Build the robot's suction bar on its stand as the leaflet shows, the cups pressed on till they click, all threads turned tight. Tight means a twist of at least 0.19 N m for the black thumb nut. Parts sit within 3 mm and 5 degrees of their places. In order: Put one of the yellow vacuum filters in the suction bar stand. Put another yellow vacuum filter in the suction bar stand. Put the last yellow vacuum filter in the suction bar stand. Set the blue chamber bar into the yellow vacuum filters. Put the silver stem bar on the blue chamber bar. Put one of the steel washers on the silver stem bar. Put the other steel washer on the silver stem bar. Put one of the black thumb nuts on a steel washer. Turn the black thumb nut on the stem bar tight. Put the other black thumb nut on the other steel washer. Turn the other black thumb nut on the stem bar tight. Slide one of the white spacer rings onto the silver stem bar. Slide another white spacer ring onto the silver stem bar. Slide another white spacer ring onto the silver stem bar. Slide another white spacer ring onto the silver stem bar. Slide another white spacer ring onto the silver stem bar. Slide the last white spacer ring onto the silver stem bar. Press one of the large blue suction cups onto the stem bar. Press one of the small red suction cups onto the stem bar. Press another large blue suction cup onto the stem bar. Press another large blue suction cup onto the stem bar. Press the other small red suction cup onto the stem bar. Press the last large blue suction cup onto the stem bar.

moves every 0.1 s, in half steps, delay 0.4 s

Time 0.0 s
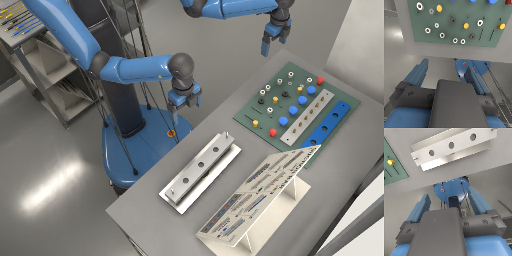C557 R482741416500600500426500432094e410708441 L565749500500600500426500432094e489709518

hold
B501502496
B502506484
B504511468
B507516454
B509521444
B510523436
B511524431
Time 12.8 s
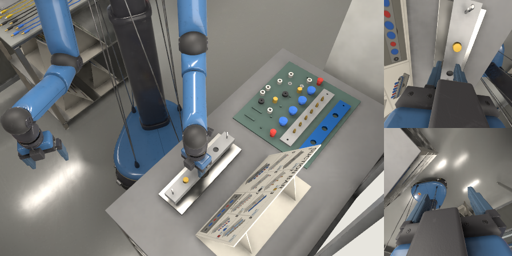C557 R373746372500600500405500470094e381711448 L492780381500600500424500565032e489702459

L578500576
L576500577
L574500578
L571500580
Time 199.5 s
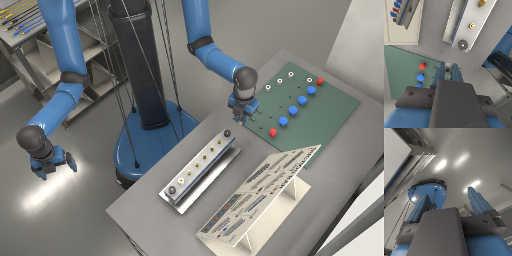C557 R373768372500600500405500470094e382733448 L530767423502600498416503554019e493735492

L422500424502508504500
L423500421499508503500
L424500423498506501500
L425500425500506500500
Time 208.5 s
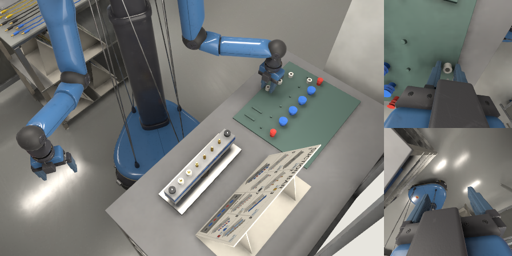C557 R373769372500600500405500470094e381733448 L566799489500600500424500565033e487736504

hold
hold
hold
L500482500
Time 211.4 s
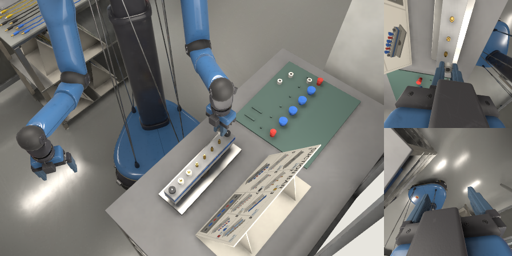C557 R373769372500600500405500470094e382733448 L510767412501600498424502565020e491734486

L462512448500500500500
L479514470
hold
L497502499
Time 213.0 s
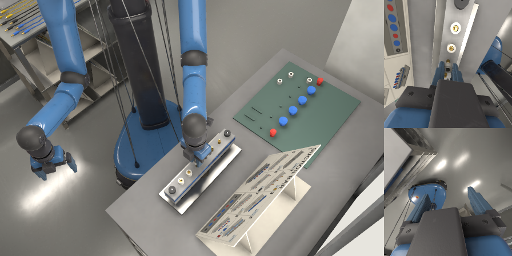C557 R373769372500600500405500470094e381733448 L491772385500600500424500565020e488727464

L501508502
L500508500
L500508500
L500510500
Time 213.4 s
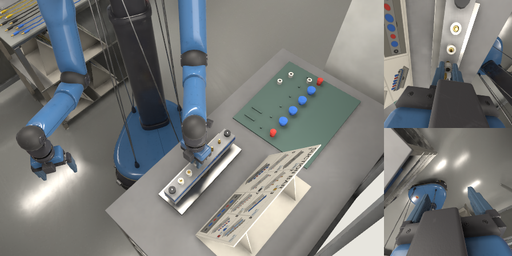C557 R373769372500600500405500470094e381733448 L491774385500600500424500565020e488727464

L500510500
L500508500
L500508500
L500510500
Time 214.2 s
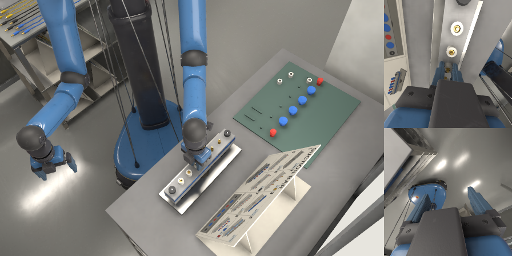C557 R373769372500600500405500470094e381733448 L491778385500600500424500565020e488727465

hold
hold
hold
hold
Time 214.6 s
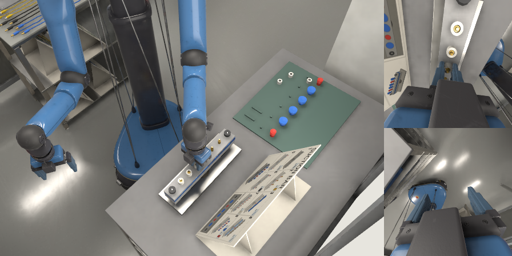C557 R373768373500600500405500470094e381733449 L491779385500600500424500565020e488727465

L500500500500500500514
L500500500
hold
hold
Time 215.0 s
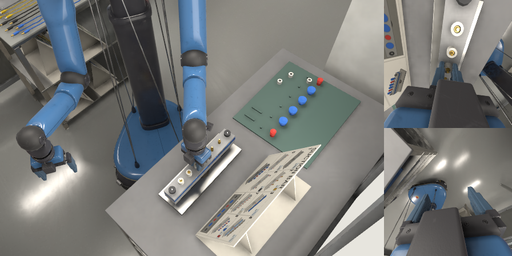C557 R373769372500600500405500470094e381733448 L491779385500600500424500565020e488727465

hold
hold
hold
L501488502
L501472502
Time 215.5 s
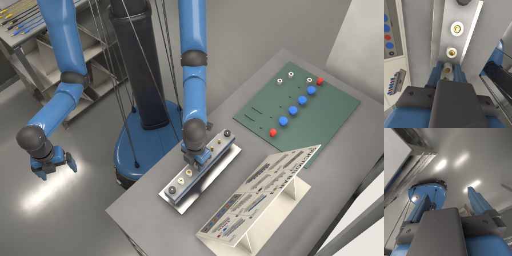C557 R373769372500600500405500470094e381733448 L491779385500600500424500565034e488727465

L509470513
L523478530
L543486554
L558490573
L564492584
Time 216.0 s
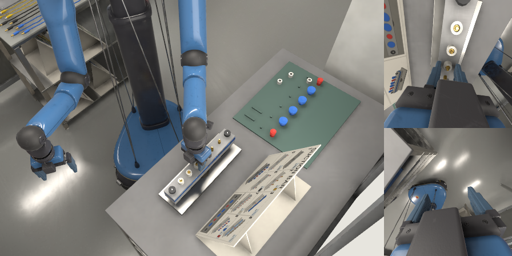C557 R373769372500600500405500470094e381733448 L491776385500600500424500565034e488727465

L566494587
L568498586
L568500586
L568500586
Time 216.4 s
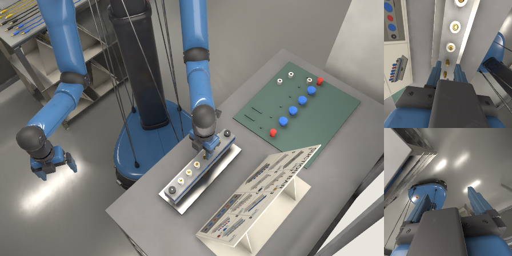C557 R373769372500600500405500470094e381733448 L501772398500600500424500565034e491732478

L568500586
L568500586
L568500586
L569500585
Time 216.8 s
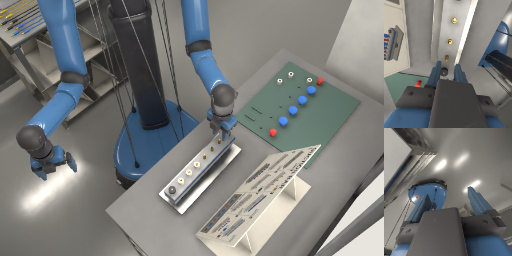C557 R373769372500600500405500470094e381733448 L516771417500600500424500565034e491735492

L569500585
L569500585
L569500585
L568502586
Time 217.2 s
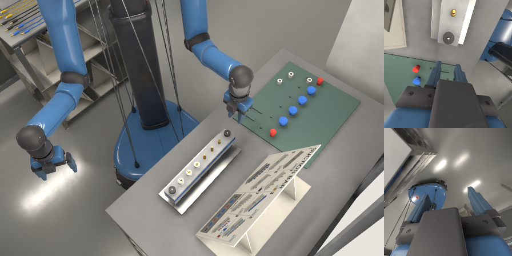C557 R373769372500600500405500470094e381733448 L529771434500600500424500565034e489736500

L568502588
L570502587
L572504586
L569510585
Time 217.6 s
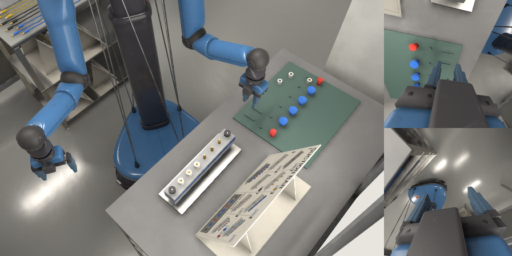C557 R373769372500600500405500470094e381733448 L546771455500600500424500565034e487736504

L569516585
L568522583
L566530583
L557544571
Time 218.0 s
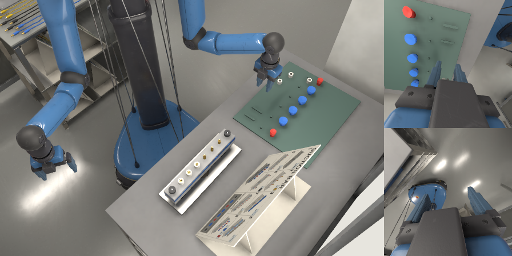C557 R373769372500600500405500470094e381733448 L559772472500600499424500565034e489736503

L547556556
L531552536
L516540516
L505522504
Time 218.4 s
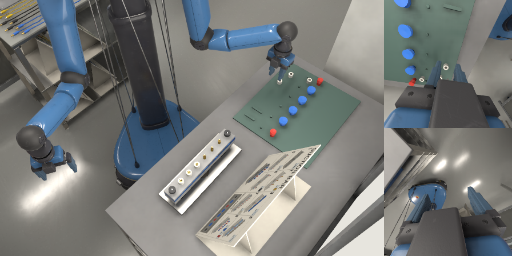C557 R373769372500600500405500470094e381733448 L573777490500600500424500565034e496736502

hold
L500500500500500500500
hold
L500502500
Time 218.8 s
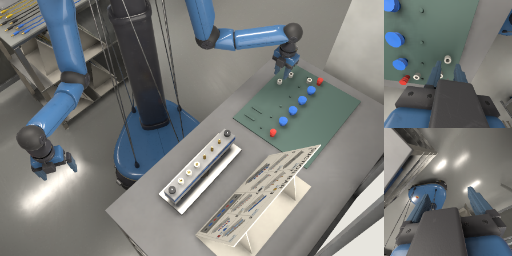C557 R373768372500600500405500470094e381733448 L580788498500600500424500565034e500735503

L500510500
L500522500
L500530500
L500536500
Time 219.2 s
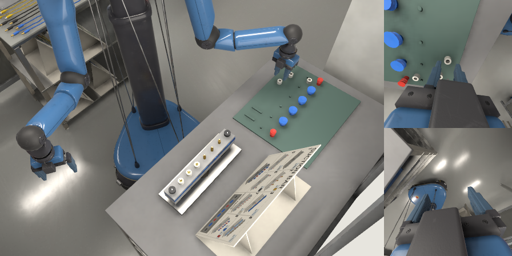C557 R373769372500600500405500470094e381733448 L580788498500600500424500565034e500735503

L500534500
L500526500
L500514500
hold
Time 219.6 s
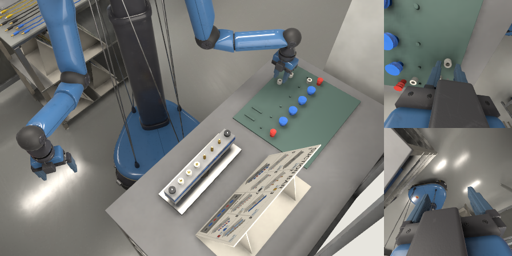C557 R373769372500600500405500470094e381733448 L580794498500600500424500565034e500735503

hold
L501500502500502500482
hold
L500500500
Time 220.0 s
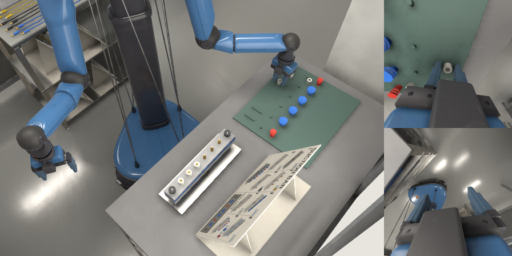C557 R373769372500600500405500470094e381733448 L580799498500600500424500565034e500735503

hold
hold
hold
L500480500500500500495
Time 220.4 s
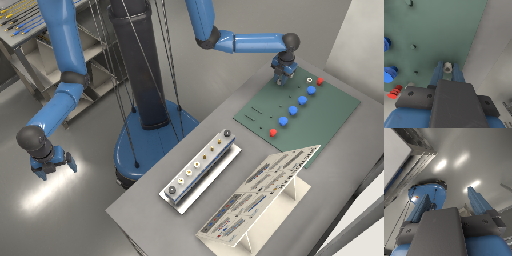C557 R373769372500600500405500470094e381733448 L580799498500600500424500565020e500735503

L499458498
L493432492
L483414482
L468412463
L456422444
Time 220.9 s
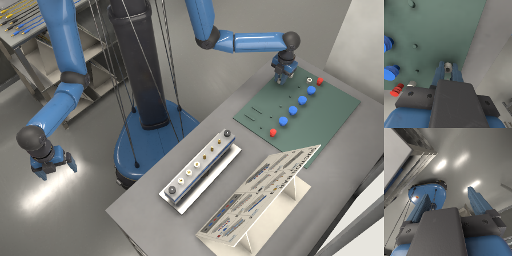C557 R373769372500600500405500470094e381733448 L580796498500600500424500565020e500735503

L446440429
L438456420500500500500
L436468416498500496500
L434478413495500496500
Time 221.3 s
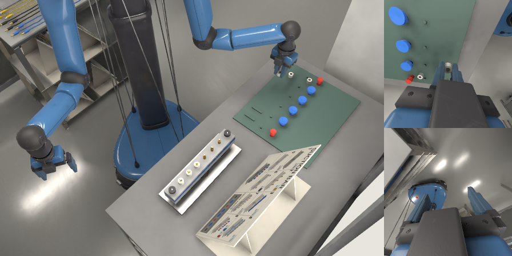C557 R373768372500600500405500470094e382733448 L575778492501600500424500565020e498735503

L432486412494500497500
L432492412
L432498412
L431500410496500502500
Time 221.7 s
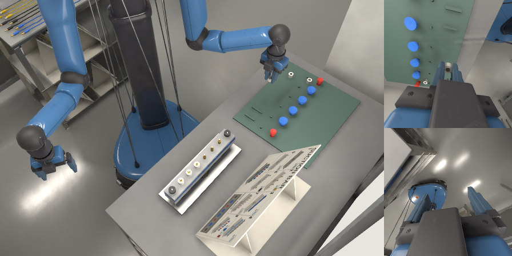C557 R373769372500600500405500470094e381733448 L562769475503600500424502565020e491736502

L431500410
L431500410497500504500
L431500410497500504500
L431500410
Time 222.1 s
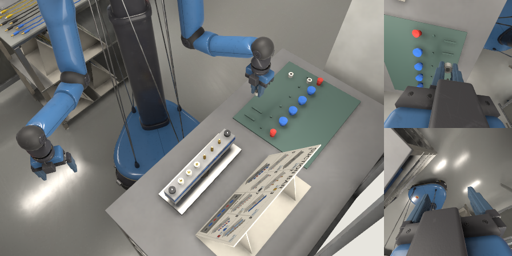C557 R373769372500600500405500470094e381733448 L545767453504600498424505565020e486736504

L429500411497500504500
L429502411
L431500410500500504500
L432500412502500504500
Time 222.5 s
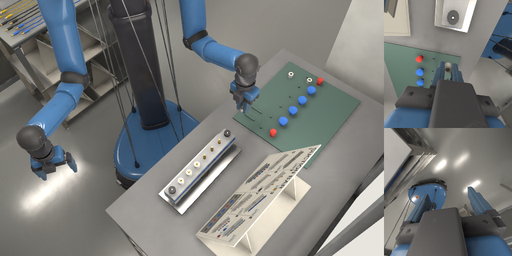C557 R373769372500600500405500470094e382733448 L532767436503600497424504565020e488736502

L430500413504500503500
L430502413505500502500
L434504417504500503500
L441506425
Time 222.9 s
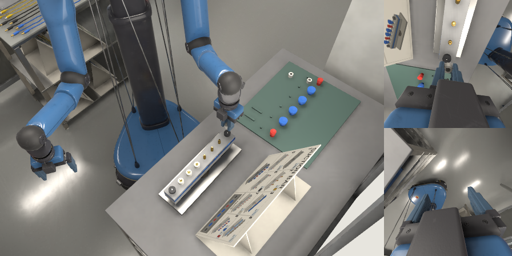C557 R373768372500600500405500470094e382733448 L517767417501600497424503565020e491735492

L458512448
L477514470
L491510487
hold
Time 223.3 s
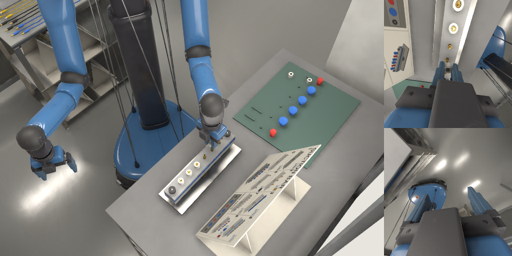C557 R373769372500600500405500470094e382733448 L501768397500600501424500565020e491731474

hold
hold
hold
L500504500
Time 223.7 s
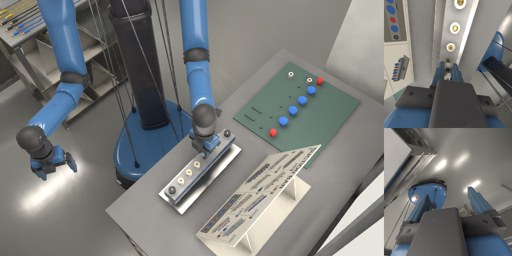C557 R373769372500600500405500470094e381733448 L498770393500600500424500565020e490730471

L500506500500498500500
L500508500
L500508500
L498510501
L498510501
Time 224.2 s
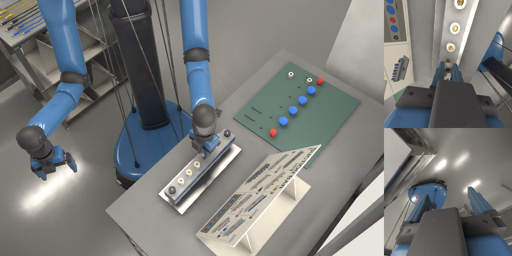C557 R373769372500600500405500470094e381733448 L498771393500600500424500565020e490730471

L500510500
L500508500
L501508502
L501510502
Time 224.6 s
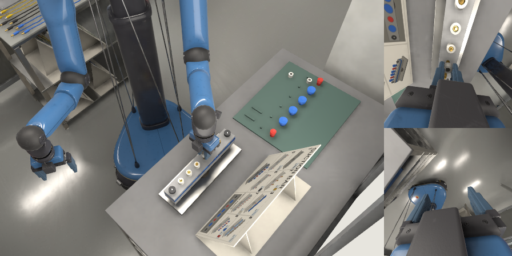C557 R373769372500600500405500470094e381733448 L497773393500600500424500565020e490730471

L500510500
L500510500
L500510500
L500508500
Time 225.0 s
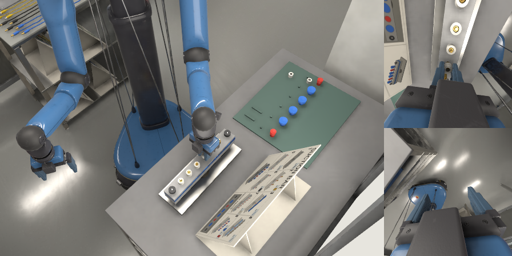C557 R373769372500600500405500470094e381733448 L498775393500600500424500565020e490730472

L500508500
L498510501
L499510503
L501508502
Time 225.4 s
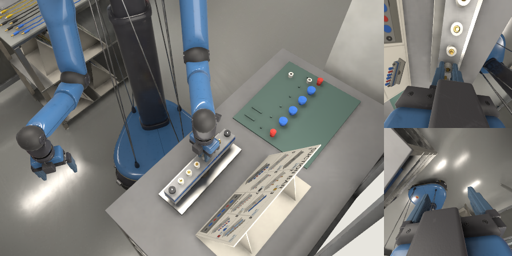C557 R373769372500600500405500470094e381733448 L498777393500600500424500565020e490730472

L501512502
L501516502
L500500500500500500500
hold
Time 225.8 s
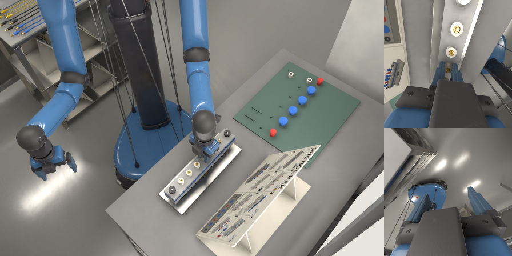C557 R373768373500600500405500470094e381733448 L497779393500600500424500565020e490730472

hold
hold
hold
hold
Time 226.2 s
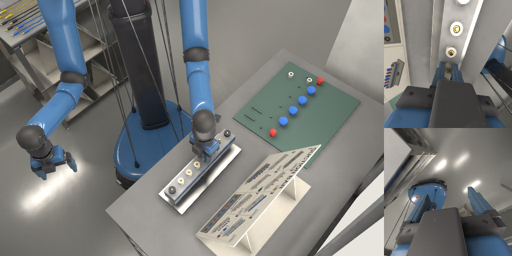C557 R373769373500600500405500470094e381733449 L497779393500600499424500565019e490730472

L501500502500500500514
hold
hold
hold
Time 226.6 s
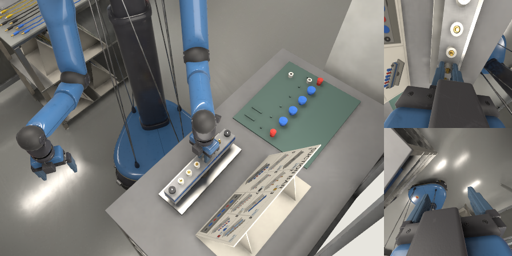C557 R373768372500600500405500470094e381733448 L497779393500600500424500565019e490730472

hold
hold
L500494500
L500482500
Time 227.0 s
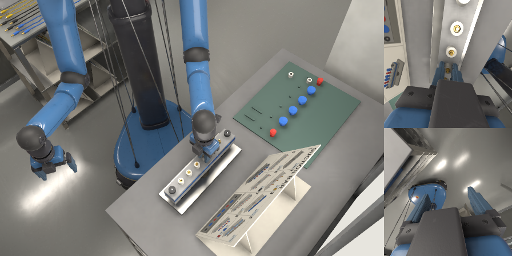C557 R373769372500600500405500470094e381733448 L498779393500600500424500565031e490730473

L504472503
L513472516
L528480535
L547486556
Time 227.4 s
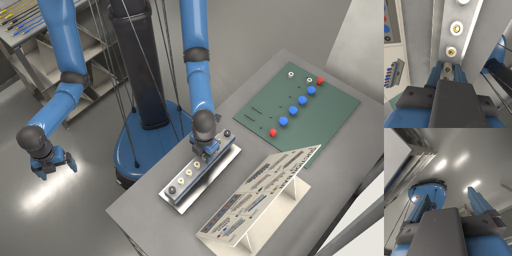C557 R373769372500600500405500470094e381733448 L498778393500600500424500565033e490730473

L559490570
L564494579
L565496581
L567496582
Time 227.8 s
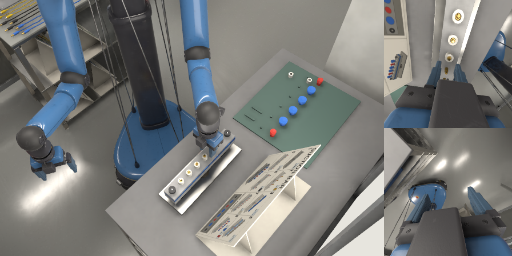C557 R373769372500600500405500470094e381733448 L504772400500600500424500565033e491732478

L567498582
L567500582
L569500581
L569500581
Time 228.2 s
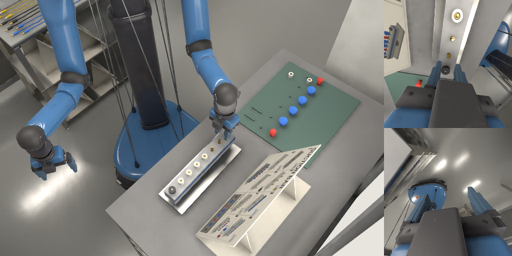C557 R373768372500600500405500470094e382733448 L516771416499600499424500565033e492734488

L567500582
L567500582
L569500581
L569500581
